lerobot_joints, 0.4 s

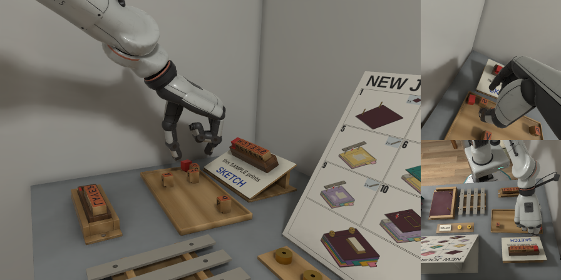R joints -6 15 101 -34 30 47, 735 60 72, 13 17 -98, 90 -43 4, 34, tips 21 28 176, 21 104 178, 9 62 105, -14 57 94, -31 55 85. Torso joints 365. Base. Camera 223 -442 295, 72 64 -27, 66 -75 2
{"j1.pos": -6.2, "j2.pos": 15.2, "j3.pos": 101.4, "j4.pos": -33.7, "j5.pos": 30.1, "j6.pos": 47.2, "grip.pos": 25, "thumb_x.pos": 21.1, "thumb_y.pos": 28.1, "thumb_z.pos": 176.5, "index_x.pos": 21.1, "index_y.pos": 104.5, "index_z.pos": 178.0, "middle_x.pos": 8.8, "middle_y.pos": 61.6, "middle_z.pos": 105.2, "ring_x.pos": -14.3, "ring_y.pos": 57.2, "ring_z.pos": 93.5, "little_x.pos": -30.6, "little_y.pos": 55.2, "little_z.pos": 84.6, "t1.pos": 364.6, "forward.pos": 0.0, "left.pos": 0.0, "turn_left.pos": 0.0}

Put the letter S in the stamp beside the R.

{"j1.pos": -6.0, "j2.pos": 17.4, "j3.pos": 101.8, "j4.pos": -35.4, "j5.pos": 27.3, "j6.pos": 50.6, "grip.pos": 17, "thumb_x.pos": 21.2, "thumb_y.pos": 35.2, "thumb_z.pos": 176.5, "index_x.pos": 21.3, "index_y.pos": 96.8, "index_z.pos": 178.0, "middle_x.pos": 8.7, "middle_y.pos": 61.9, "middle_z.pos": 105.6, "ring_x.pos": -14.4, "ring_y.pos": 57.2, "ring_z.pos": 93.5, "little_x.pos": -30.3, "little_y.pos": 54.6, "little_z.pos": 84.0, "t1.pos": 364.6, "forward.pos": 0.1, "left.pos": 0.0, "turn_left.pos": 0.0}
